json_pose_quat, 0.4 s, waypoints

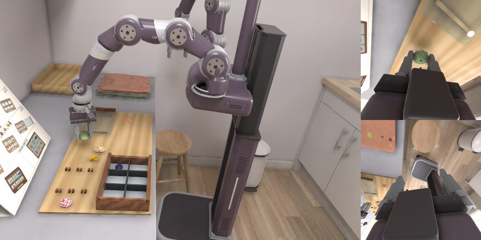R 237 -378 1075, 0 0 -100, -83 -56 0, 94. L 530 240 864, 1 0 -100, -85 -53 -1, 41. Base. Camera 118 1144 1488, 3 -88 -47, -99 -10 12
{"right": {"position": [0.237, -0.378, 1.075], "rotation": [0.001, -0.884, 0.468, 0.000], "gripper": 0.094}, "left": {"position": [0.530, 0.240, 0.864], "rotation": [0.002, -0.873, 0.487, -0.005], "gripper": 0.041}, "base": [0.000, 0.000, 0.000]}

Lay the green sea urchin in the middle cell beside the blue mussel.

{"right": {"position": [0.237, -0.379, 1.075]}, "left": {"position": [0.475, 0.296, 0.901], "rotation": [0.000, -0.944, 0.330, -0.003], "gripper": 0.039}}
